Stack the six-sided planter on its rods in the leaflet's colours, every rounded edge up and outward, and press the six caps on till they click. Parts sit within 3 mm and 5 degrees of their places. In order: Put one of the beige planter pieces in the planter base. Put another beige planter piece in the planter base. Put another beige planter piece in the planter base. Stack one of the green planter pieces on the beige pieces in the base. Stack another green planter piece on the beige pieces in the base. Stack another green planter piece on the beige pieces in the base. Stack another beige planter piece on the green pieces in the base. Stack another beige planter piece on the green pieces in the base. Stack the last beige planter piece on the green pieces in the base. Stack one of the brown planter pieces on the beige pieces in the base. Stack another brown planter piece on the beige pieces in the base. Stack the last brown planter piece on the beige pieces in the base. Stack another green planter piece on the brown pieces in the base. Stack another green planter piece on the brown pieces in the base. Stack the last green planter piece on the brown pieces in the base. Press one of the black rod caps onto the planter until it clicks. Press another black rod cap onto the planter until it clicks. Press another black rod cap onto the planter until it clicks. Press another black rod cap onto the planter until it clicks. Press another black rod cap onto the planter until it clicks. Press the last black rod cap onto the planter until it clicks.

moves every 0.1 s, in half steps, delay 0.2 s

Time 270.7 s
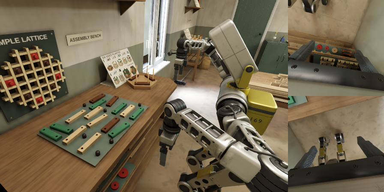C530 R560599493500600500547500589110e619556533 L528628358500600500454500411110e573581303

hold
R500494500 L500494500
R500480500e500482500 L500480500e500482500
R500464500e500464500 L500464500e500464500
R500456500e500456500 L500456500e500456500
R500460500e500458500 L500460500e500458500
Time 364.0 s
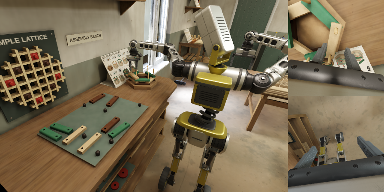C530 R677588521500600500589500454110e717545462 L478616571499600500415499447048e550569563

L454516384498522499500
L456524385498524499500
L456526385500526500500
L456528385499528502500
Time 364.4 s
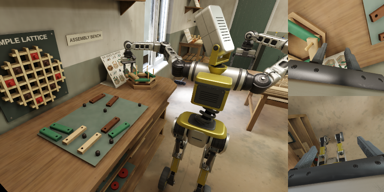C530 R677588521500600500589500454110e717545462 L469617547500600500408500461048e541566561

L454528387499530502500
L454528387500530500500
L456528385500530500500
L457528387499530502500
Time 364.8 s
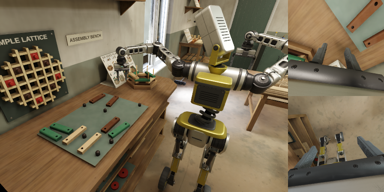C530 R677588521500600500589500454110e717545462 L459623521500600500402500482048e526566555

L456528388499530502500
L454528387499530502500
L456528385500530500500
L457528387500528500500
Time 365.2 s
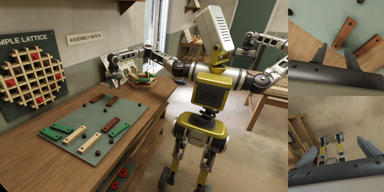C530 R677588521500600500589500454110e717545462 L449629496500600500400500504048e508569543

L456528388499526502500
L454528387500526503500
L456528385500524503500
L458526390499522502500
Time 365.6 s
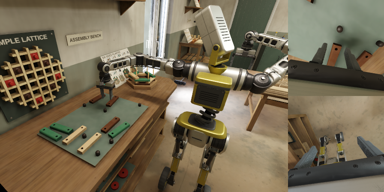C530 R677588521500600500589500454110e717545462 L440636471501600500403501526048e492580525

L460524399500518500500
L467518420502512501500
L475512444500508503500
L487504474
